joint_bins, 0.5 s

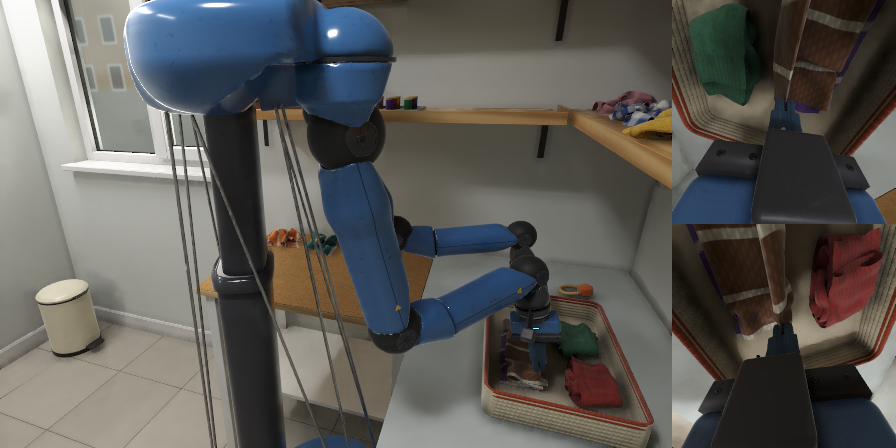R joints -17 9 95 -8 -94 -49, 518 -116 850, 21 -9 -97, 88 -41 23, 3. L joints -13 23 75 3 -85 -102, 610 84 849, 21 -10 -97, -88 41 -23, 2. Torso joints 716. Base. Camera 12 -806 1460, 8 93 -35, 100 -9 -2

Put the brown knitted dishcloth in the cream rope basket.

118 117 134 122 136 138 0 131 113 143 129 131 126 0 128 128 128 128
